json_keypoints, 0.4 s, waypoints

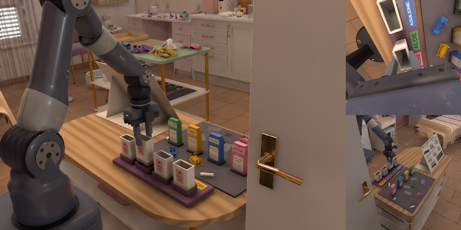R 451 46 131, 0 0 -100, 100 -10 0, 33. Base. Camera -258 -742 647, 68 63 -38, 66 -75 -5
{"arm": {"points": [451.1, 46.6, 251.1, 424.5, 48.9, 131.2, 477.5, 43.6, 131.1]}, "base": [0.0, 0.0, 0.000]}

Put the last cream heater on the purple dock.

{"arm": {"points": [450.9, 45.4, 231.5, 440.9, 46.1, 111.5, 460.8, 44.1, 111.5]}, "base": [0.6, 0.3, 0.000]}
